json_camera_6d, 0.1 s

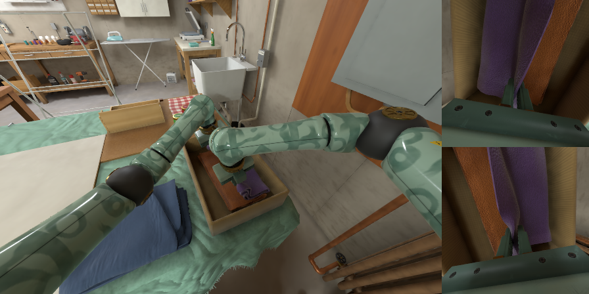R 55 114 515, 19 58 79, 88 -46 13, 12. L -12 13 628, 23 65 72, -88 46 -13, 8. Base. Head 0 42. Camera 1299, 0 -74 -67
{"right": {"position": [0.055, 0.114, 0.515], "rotation": [-0.444, -0.670, 0.595, 0.877, -0.462, 0.134], "gripper": 0.012}, "left": {"position": [-0.012, 0.013, 0.628], "rotation": [0.414, 0.606, -0.679, -0.880, 0.458, -0.128], "gripper": 0.008}, "base": [0.000, 0.000, 0.000], "head": [-0.001, 0.732]}

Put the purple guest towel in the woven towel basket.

{"right": {"position": [0.047, 0.124, 0.518], "rotation": [-0.440, -0.674, 0.594, 0.887, -0.431, 0.168], "gripper": 0.007}, "left": {"position": [-0.020, 0.022, 0.631], "rotation": [0.414, 0.610, -0.676, -0.892, 0.421, -0.167], "gripper": 0.006}, "base": [0.000, 0.000, 0.000], "head": [-0.001, 0.732]}
